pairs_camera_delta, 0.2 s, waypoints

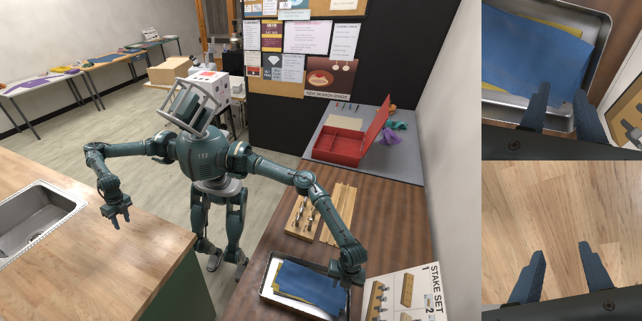R -517 272 1007, -1 88 48, 48 -42 77, 40. L 364 459 845, 6 80 60, 93 17 -32, 29. Base. Camera 1005, -7 -79 -61

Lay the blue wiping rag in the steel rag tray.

R: position x=+0 y=+0 z=+0 | L: position x=-12 y=-15 z=-7 rotation rx=+0.1 ry=+0.0 rz=+0.0
